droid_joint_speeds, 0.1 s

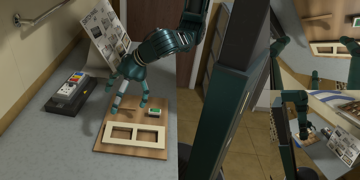R joints -99 -6 115 -49 -99 -78, 134 324 106, 11 34 -93, -99 14 -7, 136, tips 0 -76 153, 66 38 153, -66 38 153. Torso joints 796. Base. Camera -264 747 572, 51 -63 -59, -77 -64 2

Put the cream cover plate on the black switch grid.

[-0.28, 0.58, -0.88, 0.16, -0.36, -0.50, 0.08, 0.000, 0.000, 0.000, 0.000, 0.000, 0.000, 0.000, 0.000, 0.000, 0.000, 0.000, 0.000, 0.00]
